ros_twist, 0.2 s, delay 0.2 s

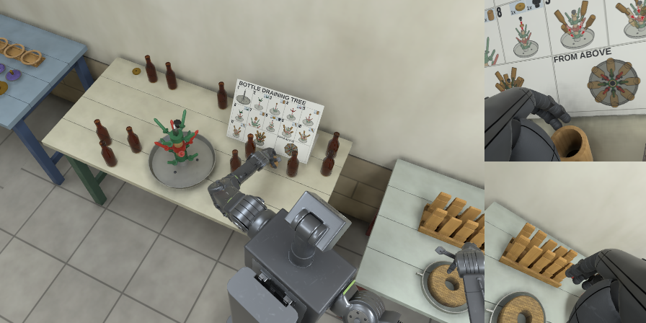R 440 -330 436, 0 0 -100, 100 0 0, 81, tips 13 -10 103, 18 89 104, 3 90 105, -11 90 102, -24 88 86. L 529 483 38, 31 -29 -91, -67 -74 1, 57, tips 12 -5 105, 20 -75 105, 5 -75 105, -8 -34 55, -18 -33 50. Base. Camera -347 -184 1727, 38 38 -84, 69 -72 -1

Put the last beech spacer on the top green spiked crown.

right_twist: {linear: {x: 0.000, y: 0.000, z: 0.000}, angular: {x: 0.00, y: 0.00, z: 0.00}}
right_gripper: {position: 0.081}
right_thumb: {thumb_x: 0.000, thumb_y: 0.000, thumb_z: 0.000}
right_index: {index_x: 0.000, index_y: 0.000, index_z: 0.000}
right_middle: {middle_x: 0.000, middle_y: 0.000, middle_z: 0.000}
right_ring: {ring_x: 0.000, ring_y: 0.000, ring_z: 0.000}
right_little: {little_x: 0.000, little_y: 0.000, little_z: 0.000}
left_twist: {linear: {x: 0.000, y: 0.000, z: 0.000}, angular: {x: 0.00, y: 0.00, z: 0.00}}
left_gripper: {position: 0.056}
left_thumb: {thumb_x: 0.000, thumb_y: 0.016, thumb_z: 0.000}
left_index: {index_x: 0.000, index_y: 0.000, index_z: 0.000}
left_middle: {middle_x: 0.000, middle_y: -0.009, middle_z: 0.000}
left_ring: {ring_x: 0.000, ring_y: 0.000, ring_z: 0.000}
left_little: {little_x: 0.000, little_y: 0.000, little_z: 0.000}
cmd_vel: {linear: {x: 0.000, y: 0.000}, angular: {z: 0.00}}
